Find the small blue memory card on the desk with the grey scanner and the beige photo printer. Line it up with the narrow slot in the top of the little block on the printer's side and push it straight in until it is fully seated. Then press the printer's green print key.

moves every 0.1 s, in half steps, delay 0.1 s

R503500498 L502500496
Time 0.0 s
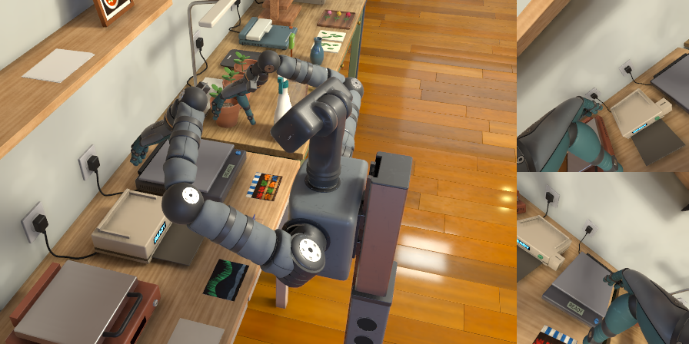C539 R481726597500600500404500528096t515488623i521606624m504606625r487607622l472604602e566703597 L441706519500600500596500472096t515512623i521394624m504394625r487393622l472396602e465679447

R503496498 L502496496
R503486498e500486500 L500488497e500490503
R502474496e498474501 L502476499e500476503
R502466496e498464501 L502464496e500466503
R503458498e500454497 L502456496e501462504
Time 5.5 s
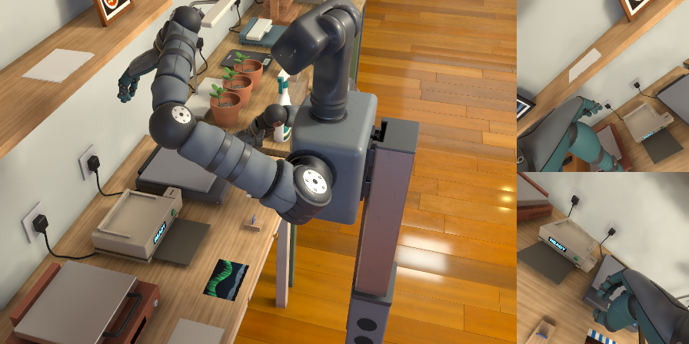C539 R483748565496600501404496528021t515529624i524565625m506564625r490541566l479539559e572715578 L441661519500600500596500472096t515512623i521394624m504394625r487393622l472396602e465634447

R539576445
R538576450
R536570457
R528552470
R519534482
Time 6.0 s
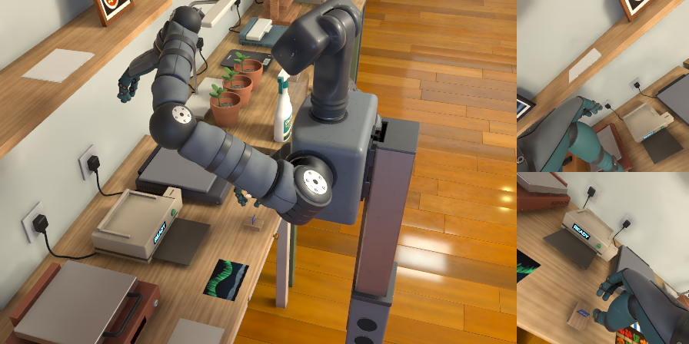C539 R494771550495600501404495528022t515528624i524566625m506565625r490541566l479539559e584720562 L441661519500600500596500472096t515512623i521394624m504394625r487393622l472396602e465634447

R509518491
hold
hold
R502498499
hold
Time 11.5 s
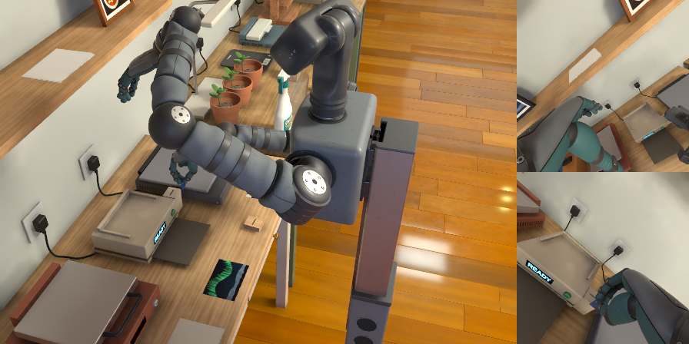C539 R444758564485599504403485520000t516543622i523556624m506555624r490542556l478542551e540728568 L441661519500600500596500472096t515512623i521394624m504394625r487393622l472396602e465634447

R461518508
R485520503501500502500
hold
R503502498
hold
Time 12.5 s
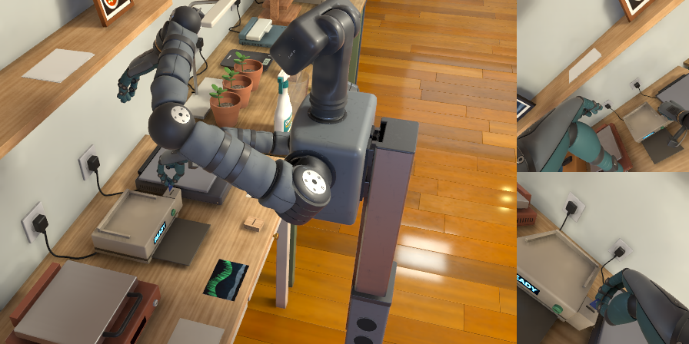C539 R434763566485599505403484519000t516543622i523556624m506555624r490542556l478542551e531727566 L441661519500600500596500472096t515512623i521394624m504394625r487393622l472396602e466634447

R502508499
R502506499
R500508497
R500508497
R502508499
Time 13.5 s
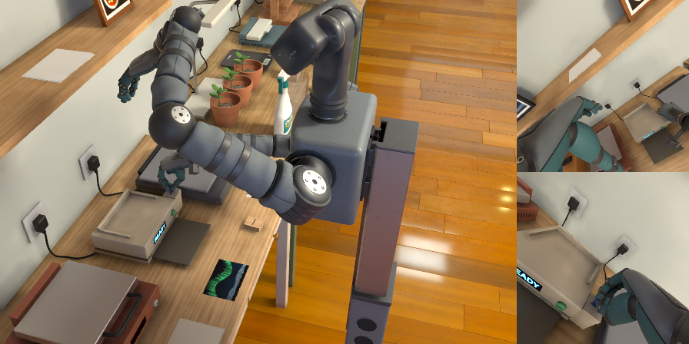C539 R433768566484599505403484519000t516543622i523556624m506555624r490542556l478542551e532728565 L441661519500600500596500472096t515512623i521394624m504394625r487393622l472396602e466634447

R503510498
R502510496
R500510497
R502508499
R503508498
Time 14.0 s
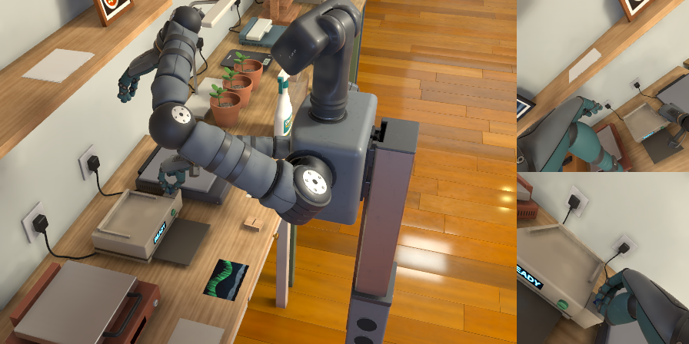C539 R433769566484599505403483519000t515543622i523556624m506555624r490542556l478542551e532728564 L441661519500600500596500472096t515512623i521394624m504394625r487393622l472396602e465634447

hold
hold
hold
R503506498
R505502497t501510496i499494498m500494497r500501500
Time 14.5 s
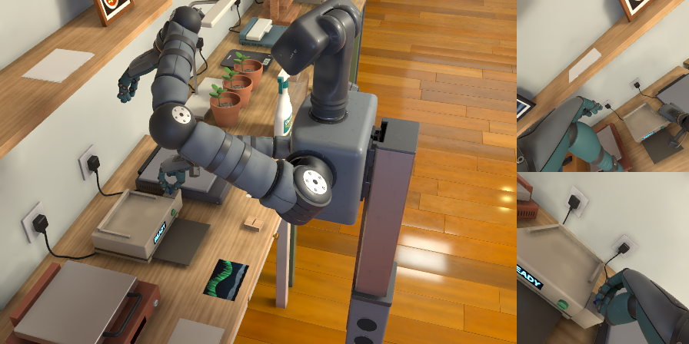C539 R433770566484599505403483519000t515544622i523556624m506555624r490542556l478542551e532728564 L441661518500600500596500472096t515512623i521394624m504394625r487393622l472396602e465634447

Rt500503499i500498499m500498499
Rt500499500i500501500m500501500r500499500
Rt500499500i500501500r500499500
Rt500498500i500502500m500502500
Rt500498500i500502500m500502500
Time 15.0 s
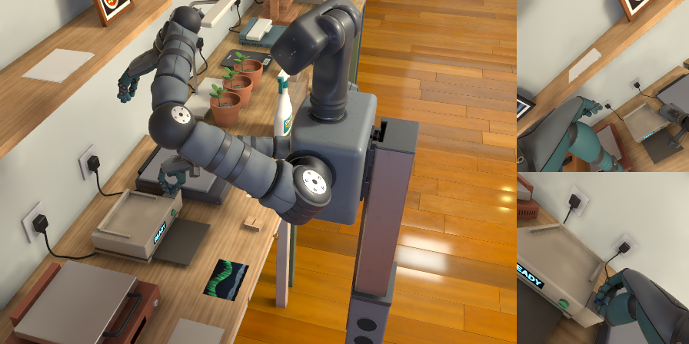C539 R434770566485599505403484519000t515542622i523558624m506556624r490541556l478542551e532728564 L441661519500600500596500472096t515512623i521394624m504394625r487393622l472396602e465634447

Ri500502500m500502500
Rt500498500i500501500
R502496499t500498500i500499500
R502486499t500498500i500498500
R503474498501500502500t500497501m500501500r500500501l500499501
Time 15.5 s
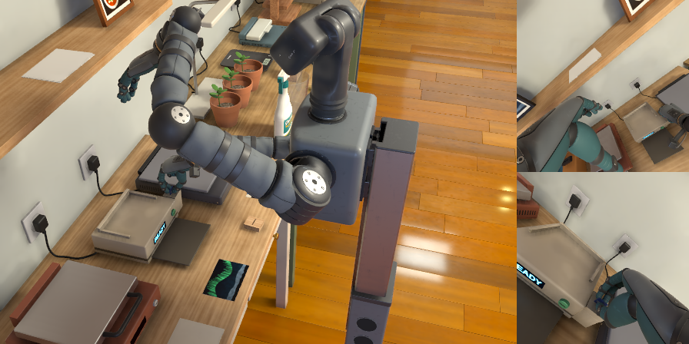C539 R434770566485599505403484519004t515540622i523559624m506558624r490541556l478542551e532729564 L441661519500600500596500472096t515512623i521394624m504394625r487393622l472396602e466634447

R515462490502502506500r500500502
R531458478501502509500t500497501i500501500l500499503
R548476463503504515500t500496501i500502501m500502501r500500502l501499504
R559498455505506521500t500496501i500503501r500500504l501499503
R563514450505506524500t500496501r500499504l500500502
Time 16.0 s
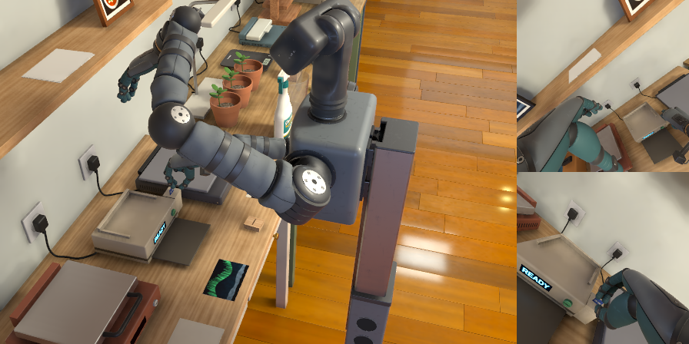C539 R441762561475597508406474521009t515536623i523560625m506560625r490541559l478540555e540731563 L441661519500600500596500472096t515512623i521394624m504394625r487393622l472396602e466634447

R561524451504506526500l500500502
R557530456505504524500r500500502
R551532461504504519500m501501500r500500502l500500502e568504434
R538526470502504513500r500500502
R524518483503502508500r500500502
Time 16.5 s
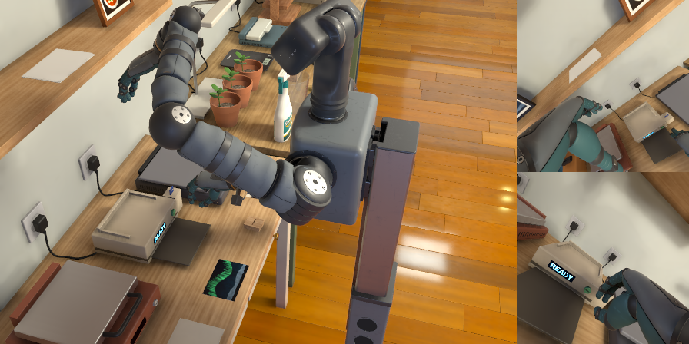C539 R455768550457589512414455524014t515533624i523561625m506561625r490541563l478540557e564735546 L441661518500600500596500472096t515512623i521394624m504394625r487393622l472396602e465634447

R513510491r500500502l501500501
hold
hold
Rl500499501
Ri501501500
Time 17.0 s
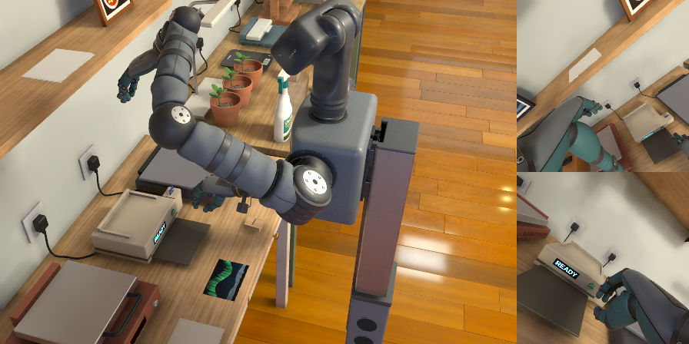C539 R458770548454588514416452524014t515533624i523561625m507562625r490541566l479540559e568735540 L441661518500600500596500472096t515512623i521394624m504394625r487393622l472396602e465634447

Rt514505500i502514502m500505502r500499501
Rt538521492i504543498m500530506r500498515l500499506
Rt548539477i503561487m499560499r496523547l496508530
Rt535552462i501561474m498571485r493575548l487544543
Rt505553456m498555477r492604512l480578521
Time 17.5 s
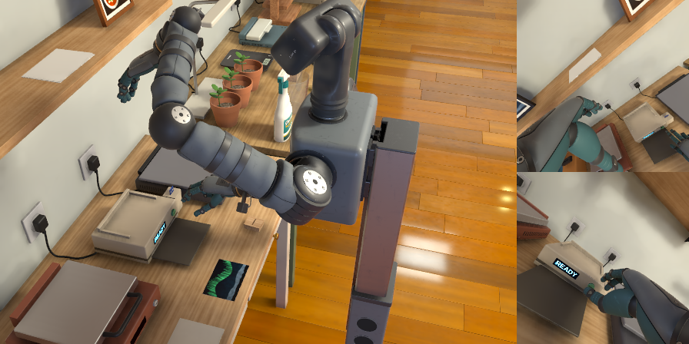C539 R458770548454588514416452524036t560559611i527613620m507607630r489547601l480542580e568735540 L441661518500600500596500472096t515512623i521394624m504394625r487393622l472396602e465634447

Rt491535471i499517487r496581484l485572496
Rt493515487i500507493m499511491r500527487l495537486
Rt496501500i500500501m499497502r501502498l500511491
Rt496492510i501489510m500451519r502475515l501496504
Rt489485516i502481515m500403498r505424509l506462515
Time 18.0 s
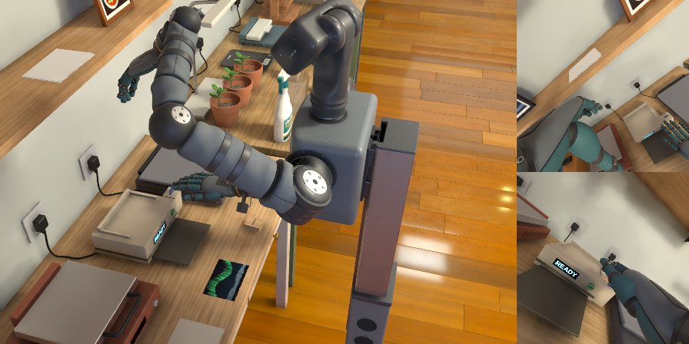C539 R458770548454588514416452524026t559601577i527640601m504644612r483636605l460618590e568735541 L441661518500600500596500472096t515512623i521394624m504394625r487393622l472396602e465634447

Rt480481515i503480514m501406456r507403470l515425497
Rt478486509i501481511m502444441r505429444l517429461
Rt485491504m501486461r503475448l509461451
Rt494496501i499492503m500499488l506492471
Rt499498500i500497501m500500494r500501492
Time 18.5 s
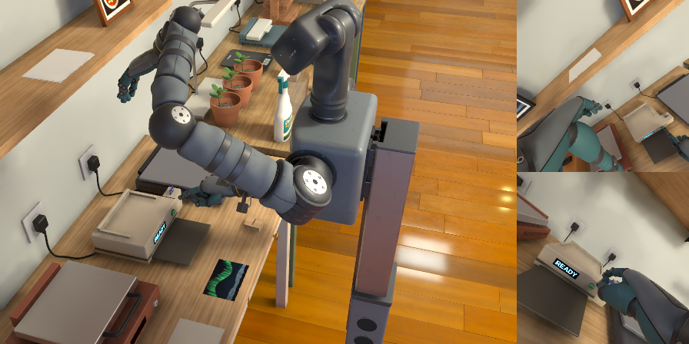C539 R458770548454588514416452524000t534581594i529613620m505539571r490536567l476536565e568735540 L441661518500600500596500472096t515512623i521394624m504394625r487393622l472396602e465634447

R502500499t500498500m500501495l501501496
R502510499
R500524500l501500498e492502503
R500544500l500500499e489504505
R498560501e484506499
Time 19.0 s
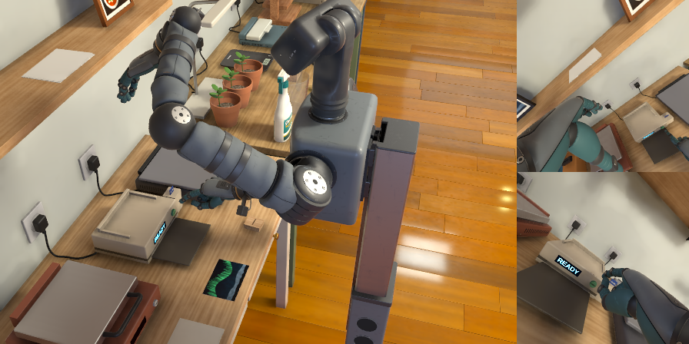C539 R458773548454588514416452525000t533578595i529610621m506540564r490537559l478537555e567735540 L441661518500600500596500472096t515512623i521394624m504394625r487393622l472396602e465634447

R490560500e475508486
R482548503
R481526504
R482506506
R486498505
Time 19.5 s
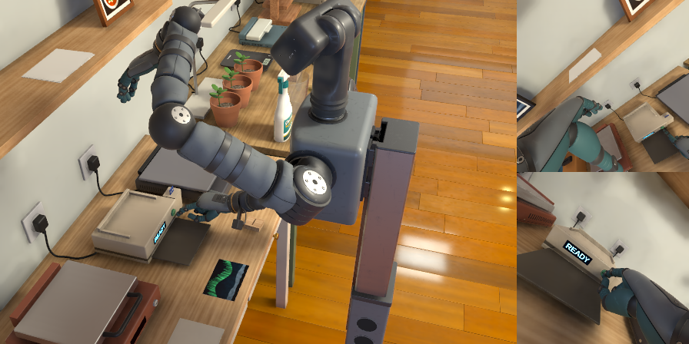C539 R454787549454588514416452524000t533578595i529610621m506540564r490537559l478537554e561737537 L441661518500600500596500472096t515512623i521394624m504394625r487393622l472396602e465634447

R490498503
R496500501
hold
Ri500502499
hold
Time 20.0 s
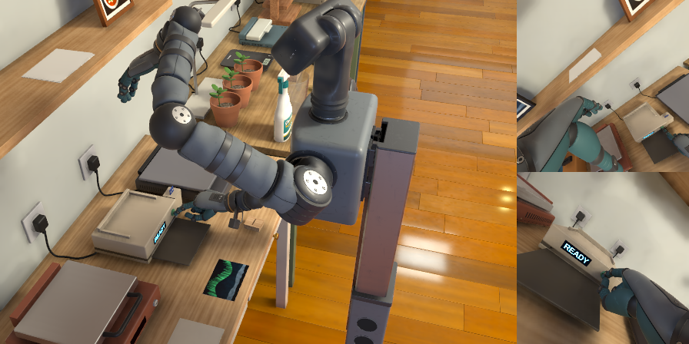C539 R452787550454588514416452524000t533578595i529608622m506540564r490537559l478537554e559737538 L441661518500600500596500472096t515512623i521394624m504394625r487393622l472396602e465634447

hold
R509500496i500503499
R521498492
R536486489498500497500
R547470486497500492500i500499500
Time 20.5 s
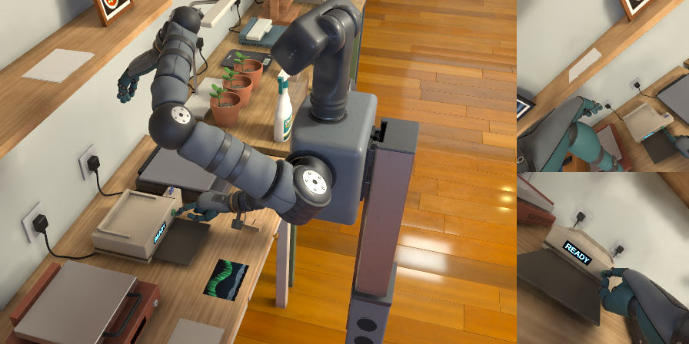C539 R454787549454588514416452524000t533578595i529611621m506540564r490537559l478537554e561737537 L441661518500600500596500472096t515512623i521394624m504394625r487393622l472396602e465634447

R543450489496500488500
R535432490494500482500
R526430489495500479500
R520438490496500481500
R517454493496500488500
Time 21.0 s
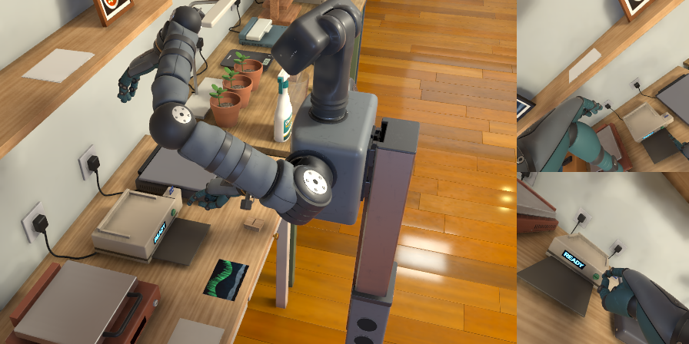C539 R465771546467594510410466527000t533578595i529610621m506540564r490537559l478537554e569733550 L441661519500600500596500472096t515512623i521394624m504394625r487393622l472396602e465634447

R511470495498500494500
R506486498
hold
hold
hold
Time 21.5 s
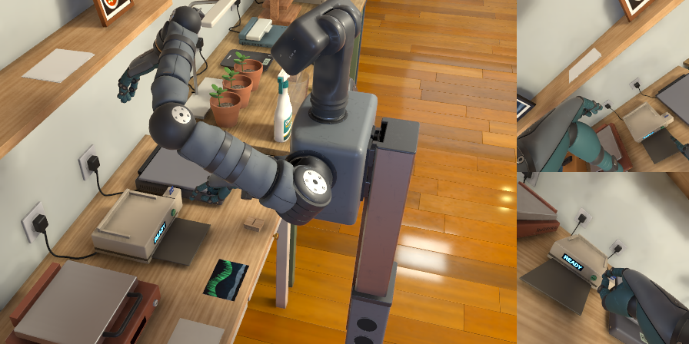C539 R467765545472596508408471527000t533578595i529610621m506540564r490537559l478537554e568732553 L441661518500600500596500472096t515512623i521394624m504394625r487393622l472396602e465634447

Rt499494507i499500501m500499504r500500501
Rt497472524i496498502m500500523r500496511l501498504
Rt491443531i494497503m499526553r499507543l501498527
Rt487428522i494496502m499559555r497541561l498521550
Rt486438506m499558535r498570547l493560545
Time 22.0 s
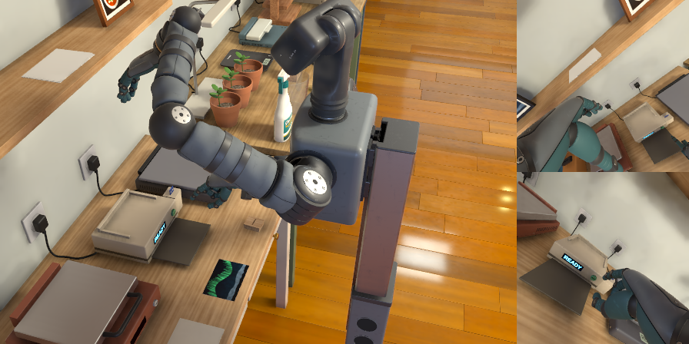C539 R467765545472596508408470527024t528540623i524608623m505549605r489535588l480533571e568732553 L441661518500600500596500472096t515512623i521394624m504394625r487393622l472396602e465634447

Rt490462497m500537509r498562519l492563522
Rt495482496m500519500l497546497
Rt498493498r500512498l500516495
Rl501506497
Rl500503498
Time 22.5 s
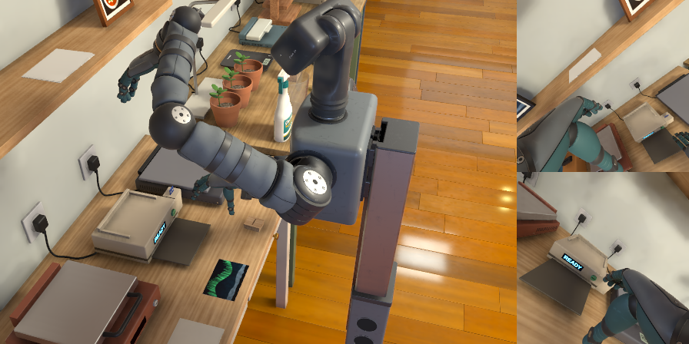C539 R467765545472596508408470527096t516488623i521606624m504606626r487606622l472602604e568732553 L441661518500600500596500472096t515512623i521394624m504394625r487393622l472396602e465634447

hold
Rl500501500
hold
hold
Rl500501500
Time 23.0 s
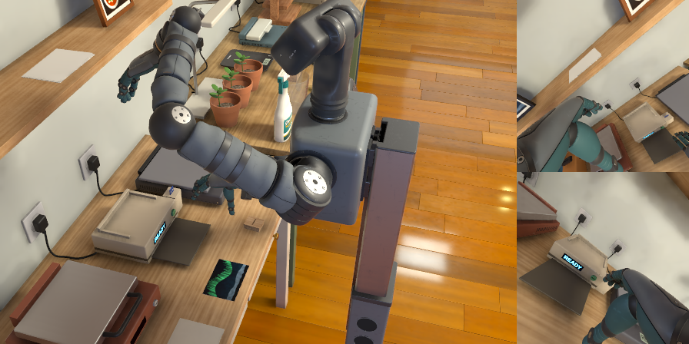C539 R467765545472596508408470527096t515488623i521606624m504606626r488607621l472604603e568732553 L441661518500600500596500472096t515512623i521394624m504394625r487393622l472396602e465634447

hold
hold
hold
hold
hold
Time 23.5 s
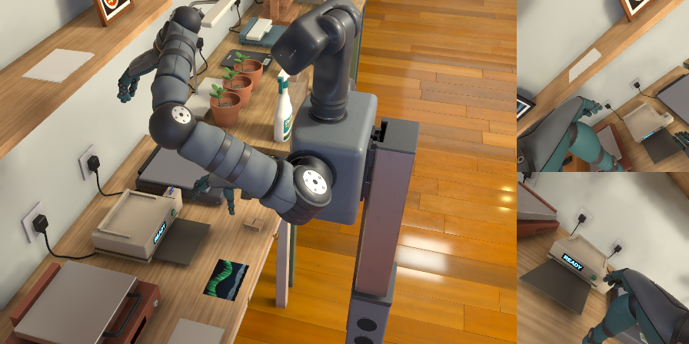C539 R467765545472596508408470527096t515488623i521606624m504606626r488607621l472603603e568732553 L441661518500600500596500472096t515512623i521394624m504394625r487393622l472396602e465634447

hold
hold
hold
hold
hold
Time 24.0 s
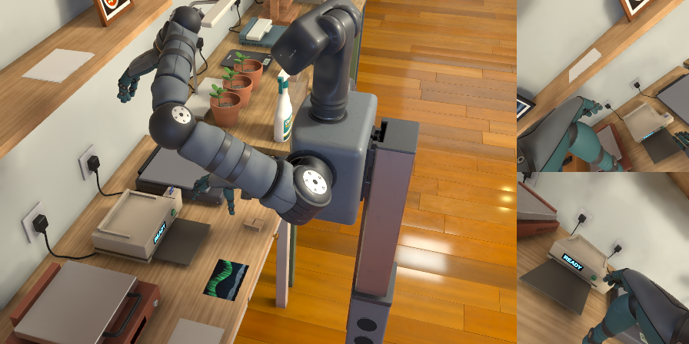C539 R467765545472596508408470527096t515488623i521606624m504606626r488607621l472603603e568732553 L441661518500600500596500472096t515512623i521394624m504394625r487393622l472396602e465634447

done
